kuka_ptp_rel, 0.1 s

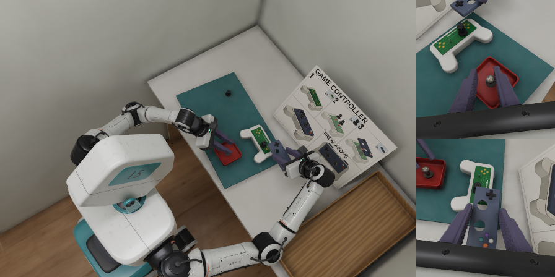R joints 73 30 -42 58 -91 91 -54, 633 -167 95, 15 62 -77, 97 -23 0, 53. L joints 50 23 -43 117 -129 87 14, 498 -6 67, 44 -53 -73, -77 -64 0, 32. Torso joints 209. Base. Camera 78 -299 1333, 27 27 -92, 77 -64 4

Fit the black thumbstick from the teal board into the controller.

R: GRIP(43.0)
L: PTP_REL {A1 0.51, A2 0.78, A3 0.90, A4 -0.56, A5 -0.52, A6 0.45, A7 1.20}
